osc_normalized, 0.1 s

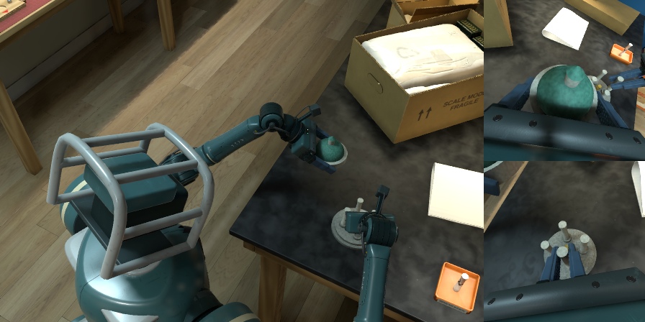R 592 -112 93, 49 52 -71, 73 -68 1, 15. L 639 57 158, 55 -58 -59, -72 -69 1, 98. Base. Camera -120 -484 1141, 42 52 -75, 77 -64 0

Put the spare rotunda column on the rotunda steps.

[0.000, 0.002, -0.005, 0.000, 0.000, 0.000, 1.00, 0.000, 0.000, 0.000, 0.000, 0.000, 0.000, -0.60, 0.000, 0.000, 0.000]
